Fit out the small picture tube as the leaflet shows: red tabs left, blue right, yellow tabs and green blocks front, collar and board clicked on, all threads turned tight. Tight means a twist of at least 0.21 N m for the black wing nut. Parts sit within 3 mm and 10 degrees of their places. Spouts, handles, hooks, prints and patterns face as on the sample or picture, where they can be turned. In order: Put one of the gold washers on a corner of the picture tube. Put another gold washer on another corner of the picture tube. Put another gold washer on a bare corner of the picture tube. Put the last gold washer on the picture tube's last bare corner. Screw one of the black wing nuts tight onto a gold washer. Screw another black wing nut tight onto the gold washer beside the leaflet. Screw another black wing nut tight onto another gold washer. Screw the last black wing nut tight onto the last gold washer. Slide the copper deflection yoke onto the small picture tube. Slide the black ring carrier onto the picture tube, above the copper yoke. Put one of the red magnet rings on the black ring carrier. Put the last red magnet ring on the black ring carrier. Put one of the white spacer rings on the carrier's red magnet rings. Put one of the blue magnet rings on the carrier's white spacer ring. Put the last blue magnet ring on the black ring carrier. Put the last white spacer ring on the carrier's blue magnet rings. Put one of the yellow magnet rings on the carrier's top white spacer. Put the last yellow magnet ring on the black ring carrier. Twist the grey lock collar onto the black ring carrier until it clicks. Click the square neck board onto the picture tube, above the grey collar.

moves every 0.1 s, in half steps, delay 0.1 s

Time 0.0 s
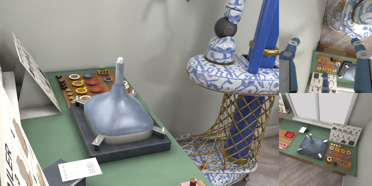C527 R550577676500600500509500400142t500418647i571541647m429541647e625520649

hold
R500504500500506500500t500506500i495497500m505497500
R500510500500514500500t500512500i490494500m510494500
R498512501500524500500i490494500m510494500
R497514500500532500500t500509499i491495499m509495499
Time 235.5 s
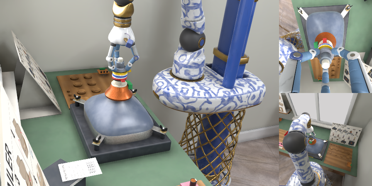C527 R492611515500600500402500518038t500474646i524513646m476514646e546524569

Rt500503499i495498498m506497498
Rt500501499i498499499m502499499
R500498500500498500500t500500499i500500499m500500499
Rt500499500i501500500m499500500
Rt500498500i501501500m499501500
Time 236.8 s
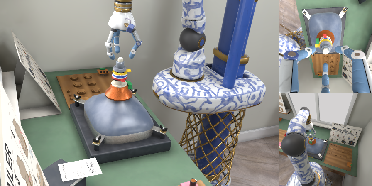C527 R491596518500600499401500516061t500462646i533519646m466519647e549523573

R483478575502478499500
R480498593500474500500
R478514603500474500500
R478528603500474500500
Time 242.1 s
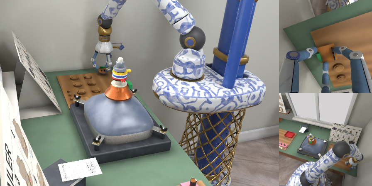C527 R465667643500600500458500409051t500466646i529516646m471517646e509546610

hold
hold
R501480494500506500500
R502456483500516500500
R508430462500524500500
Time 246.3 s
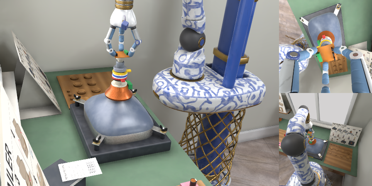C527 R493597515500600500409500541051t500466646i529516646m471517646e548523572

R502510499
hold
hold
R500514500
R500524500
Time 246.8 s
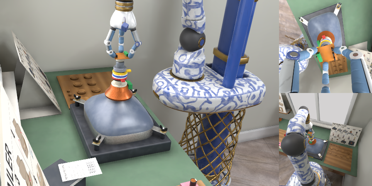C527 R492599515500600500409500541051t500466646i529517646m471517646e548523571

R502526499
R502530499
R502532499
hold
R500520500
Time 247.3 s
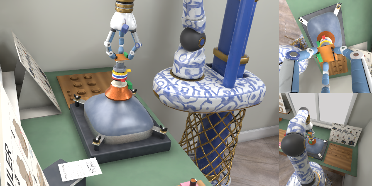C527 R493599515499600499409500541051t500467646i529517645m471517645e548523571

R500508500
R500502500
R502498499
R502496499
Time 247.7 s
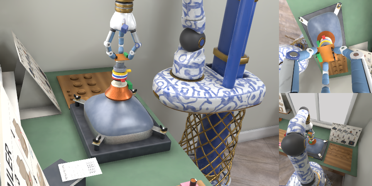C527 R492599515500600500409500541051t500466646i529517646m471517646e548523571

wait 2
Rt500508497i488493496m512492495
Rt500502499i495497499m505496498
Rt500496500i503501500m497501500
Rt500493501i506503501m494503500
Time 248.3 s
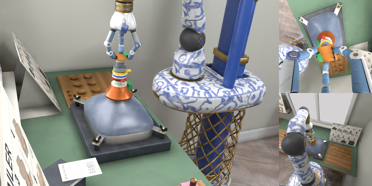C527 R493599515500600500409500541051t500467646i529517646m471517646e548523571

Rt500493501i507504500m493503500
Ri505503500
Ri502501500m498501500
hold
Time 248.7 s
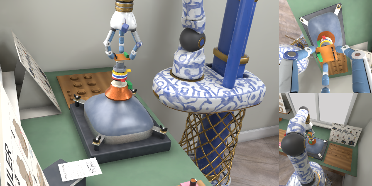C527 R493599515500600500409500541065t500460647i535520646m465520646e548523571

R500494500
R500480500
R501462494
R501448482
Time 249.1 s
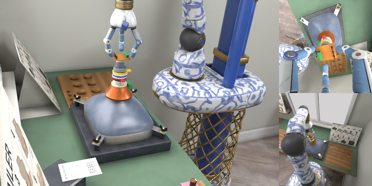C527 R493594515500600500409500541065t500460647i535520647m465520646e549523572

R500436469
R500426459
R500434459
R502458468
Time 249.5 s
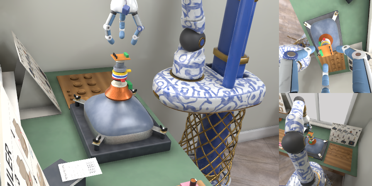C527 R493580507500600500409500541065t500460647i535520647m465520646e546525567

R501480482
R501492492
hold
hold
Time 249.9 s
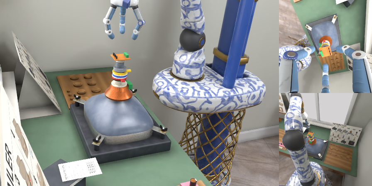C527 R493577504500600500409500541065t500460647i535520647m465520646e544526565

hold
hold
hold
hold
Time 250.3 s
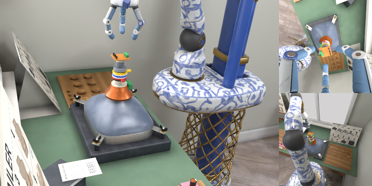C527 R493577504500600500409500541065t500460647i535520647m465520646e544526565

hold
hold
hold
hold
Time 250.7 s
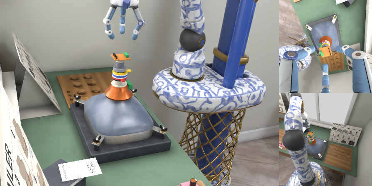C527 R493577504500600500409500541065t500460647i535520647m465520646e544526565

done
